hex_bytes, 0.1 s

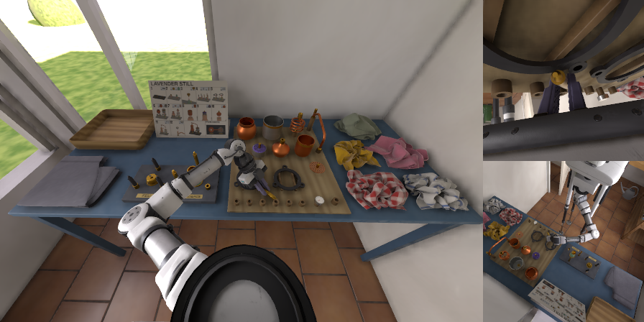R 98 575 365, 55 77 -32, 63 -13 76, 14. Base. Camera 607, 0 74 68, 100 0 0

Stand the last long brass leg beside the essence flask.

800800800800800800FFF800800800
